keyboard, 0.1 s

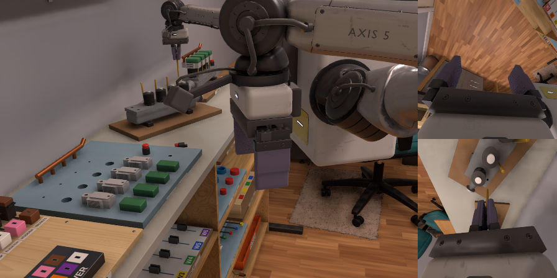R -141 342 1745, 0 100 0, -100 0 5, 5. L 52 237 518, 0 100 0, -16 0 99, 94. Base. Camera 1476, -2 37 93, 100 5 0

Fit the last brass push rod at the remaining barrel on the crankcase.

R> f12 x5
